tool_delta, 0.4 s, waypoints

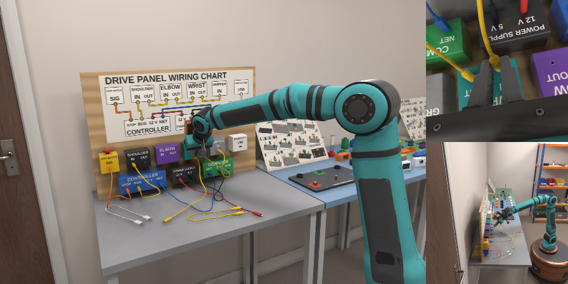R -94 350 1178, -28 77 58, -91 0 -42, 10. Camera 517, -1 24 97, 100 4 0

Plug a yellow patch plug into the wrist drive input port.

R495500509500500500490
